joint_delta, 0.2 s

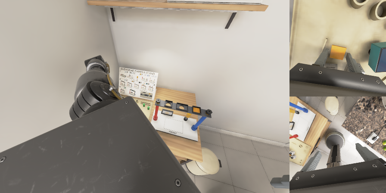R joints 128 28 -92 137 -74 35 -156, 352 -160 536, 0 0 -100, 0 -100 0, 110. L joints 41 78 -122 77 -9 4 -28, 166 673 23, 0 0 -100, 83 -56 0, 56. Torso joints 920. Base. Head 58 49. Camera 92 67 834, 35 56 -75, 85 -53 0

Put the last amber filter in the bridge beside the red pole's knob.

R500501500501500500501500 L490490500489510500506500 B500500500 E499500
